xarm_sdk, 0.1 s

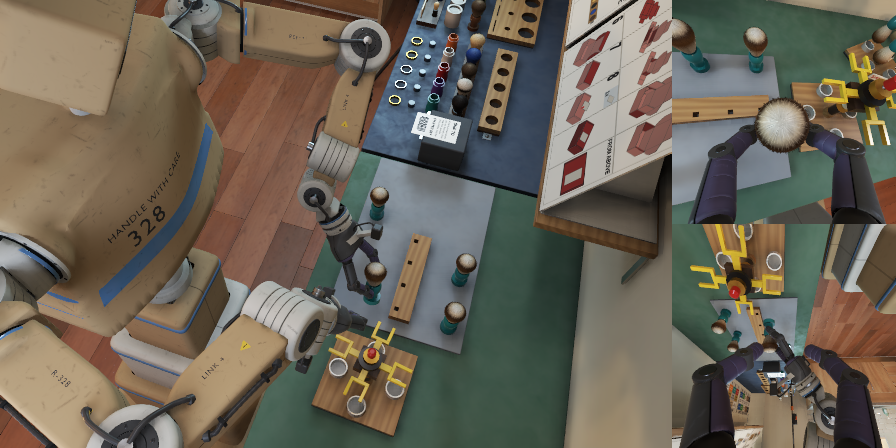R 391 -37 276, 0 49 -87, -100 5 3, 48, tips 0 -32 146, 0 32 147. L 431 101 135, 59 -26 -77, -9 -96 25, 27, tips 0 22 145, 0 -22 146. Base. Camera 506 -417 1151, -16 52 -84, 95 33 2
right.set_servo_cartesian([390.6, -36.8, 275.8, 178.1, 29.5, -93.7])
right.set_gripper_position(322)
right.move_thumb(0.0, -32.3, 145.7)
right.move_index(0.0, 32.1, 146.8)
left.set_servo_cartesian([430.8, 101.0, 135.0, 162.1, -36.3, 5.2])
left.set_gripper_position(182)
left.move_thumb(0.0, 21.7, 145.5)
left.move_index(0.0, -21.9, 146.3)
base.move(0.0, 0.0, 0.0)

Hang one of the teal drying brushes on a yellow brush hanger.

right.set_servo_cartesian([406.2, -45.2, 280.9, 178.4, 33.6, -91.5])
right.set_gripper_position(323)
right.move_thumb(0.0, -32.5, 145.7)
right.move_index(0.0, 32.4, 146.0)
left.set_servo_cartesian([425.4, 87.3, 152.1, 141.2, -33.2, 22.3])
left.set_gripper_position(81)
left.move_thumb(0.0, 13.2, 142.8)
left.move_index(0.0, -8.9, 142.3)
